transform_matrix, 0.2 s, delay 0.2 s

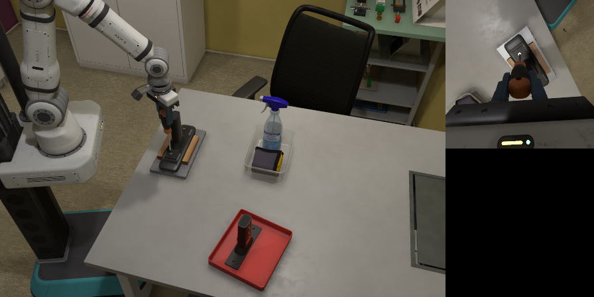R 423 5 239, 0 0 -100, -65 76 0, 31. Base. Camera 551 -1079 1199, 4 69 -72, 100 -7 -1
matrix: -0.762 -0.647 0.004 0.423 -0.647 0.762 0.001 0.005 -0.003 -0.002 -1.000 0.239; gripper: 0.031
base: 0.000 0.000 0.000

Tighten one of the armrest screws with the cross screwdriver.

matrix: 0.019 -1.000 0.002 0.423 -1.000 -0.019 0.001 0.005 -0.001 -0.002 -1.000 0.239; gripper: 0.022
